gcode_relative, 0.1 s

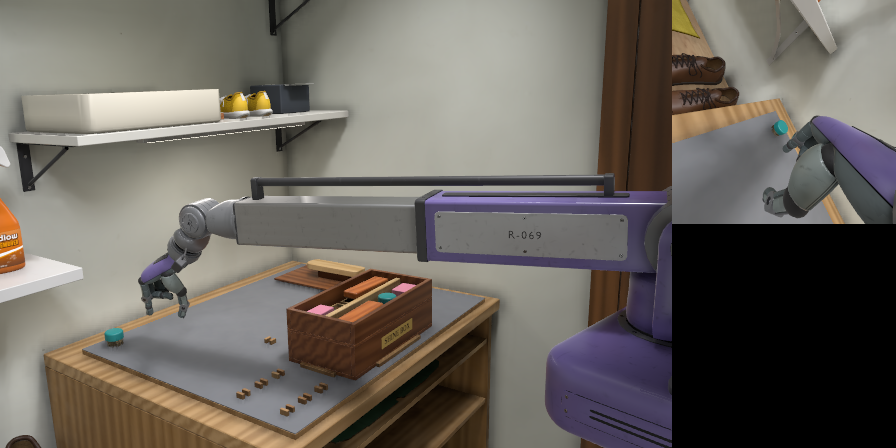R 892 350 97, 12 -17 -98, 82 57 0, 32, tips 15 12 122, 15 83 123, 6 36 87, -9 31 78, -18 32 70. Base. Camera -240 854 535, 74 -63 -22, -65 -76 -3

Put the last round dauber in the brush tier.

G91 G1 X0.6 Y0.1 Z-0.6 A0.0 B0.0 C0.0 S32.7
M100 (base) 23.0 15.1 0.0
